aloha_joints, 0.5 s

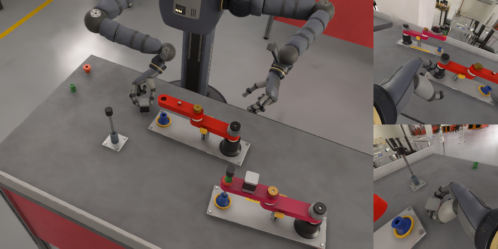R joints 83 15 -101 107 27 -102 171, 574 -6 46, 64 34 -69, 47 -88 0, 31, tips 15 23 124, 23 69 125, 6 69 125, -10 40 60, -21 39 54. L joints 76 100 -81 119 82 -26 72, 501 385 141, 38 -66 -64, -87 -50 0, 56, tips 15 -11 124, 24 -82 126, 6 -82 125, -10 -40 66, -22 -40 59. Torso joints 592. Base. Camera 1445 436 1077, -62 -18 -77, -34 94 5
[1.321, 1.745, -1.408, 2.080, 1.433, -0.451, 1.261, 0.59, 0.015, -0.011, 0.124, 0.024, -0.082, 0.126, 0.006, -0.082, 0.125, -0.010, -0.040, 0.066, -0.022, -0.040, 0.059, 1.446, 0.257, -1.765, 1.863, 0.475, -1.782, 2.990, 0.33, 0.015, 0.023, 0.124, 0.023, 0.069, 0.125, 0.006, 0.069, 0.125, -0.010, 0.040, 0.060, -0.021, 0.039, 0.054, 0.592, 0.000, 0.000, 0.000]

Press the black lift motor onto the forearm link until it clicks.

[1.315, 1.745, -1.417, 2.079, 1.425, -0.439, 1.263, 0.58, 0.016, -0.011, 0.124, 0.024, -0.082, 0.126, 0.006, -0.082, 0.125, -0.010, -0.040, 0.066, -0.022, -0.040, 0.059, 1.529, 0.371, -1.616, 1.975, 0.534, -1.664, 2.727, 0.17, 0.019, 0.063, 0.107, 0.021, 0.048, 0.118, 0.005, 0.047, 0.116, -0.010, 0.041, 0.057, -0.021, 0.040, 0.052, 0.596, 0.000, 0.000, 0.000]
